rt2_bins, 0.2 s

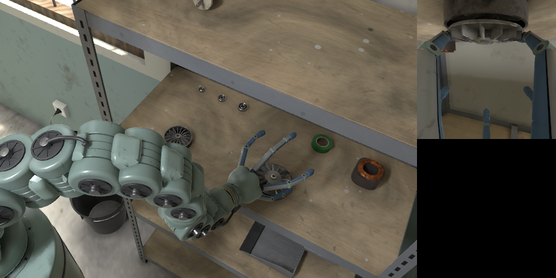R 627 -373 105, 94 -29 -18, 32 52 79, 170, tips 0 -96 192, 88 -29 192, 52 72 193, -52 72 193, -84 -27 193. Camera -29 -488 984, 55 29 -79, 50 -86 3

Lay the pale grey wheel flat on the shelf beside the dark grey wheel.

0 128 128 139 128 128 128 23 128 128 128 128 128 128 128 128 128 128 128 128 128 128 128
